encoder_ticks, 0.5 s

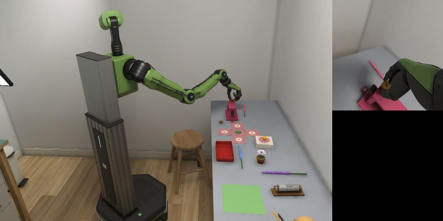R joints 45 21 65 -78 25, 678 -397 106, 0 0 -100, 81 -59 0, 21, tips 15 28 125, 24 64 125, 7 64 125, -10 40 65. Torso joints 681. Base. Camera -821 -1331 872, 61 66 -43, 71 -70 -6
2564,2292,2787,1161,2337,21,15,28,125,24,64,125,7,64,125,-10,40,65,681,0,0,2048

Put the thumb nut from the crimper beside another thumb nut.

2565,2292,2798,1149,2336,4,16,38,122,23,58,124,6,58,123,-10,40,60,681,0,0,2048
